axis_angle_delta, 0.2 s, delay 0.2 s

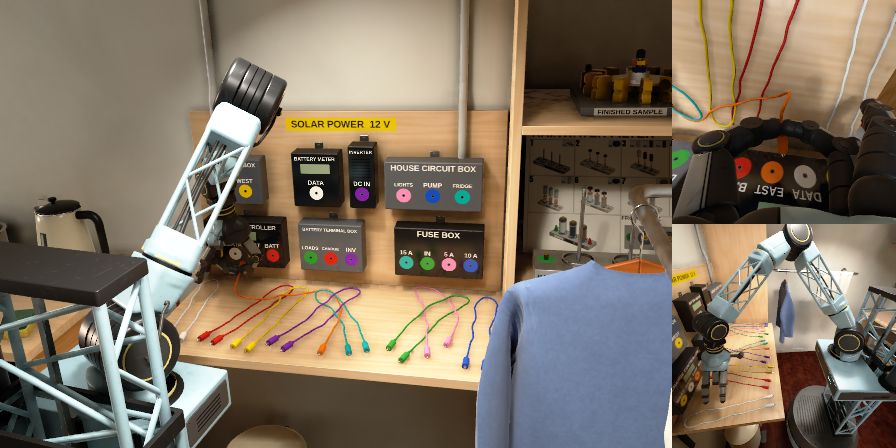R 682 136 91, 14 -4 -99, -17 98 -7, 0, tips 0 -14 159, 30 106 171, 0 5 162, -30 103 172. Base. Camera -755 -720 836, 87 34 -35, 35 -94 -5

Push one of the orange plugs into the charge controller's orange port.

position: 2.2 -0.6 0.2; rotation: -0.26 0.80 -0.54 0.8; thumb: 0.0 1.1 -0.7; index: 0.0 -0.8 0.4; middle: 0.0 -1.8 -1.2; ring: 0.0 -0.8 0.4
base: 0.0 0.0 0.0
